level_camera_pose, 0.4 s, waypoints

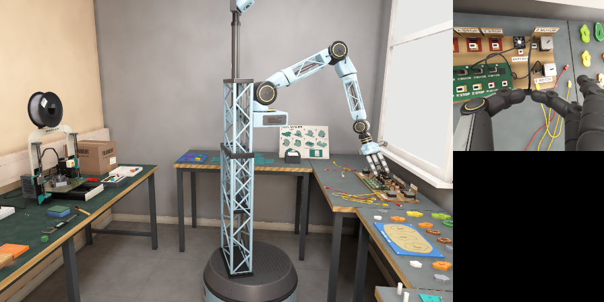R 884 501 1741, 31 90 -30, -29 -21 -93, 9, tips 0 -18 158, 30 101 173, 0 14 161, -30 100 174. Base. Camera 635, 0 21 98, 100 0 0
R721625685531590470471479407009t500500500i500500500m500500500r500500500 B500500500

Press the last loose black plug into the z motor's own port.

R744626672556578473475485404000t500518489i500498501m500472481r500498501
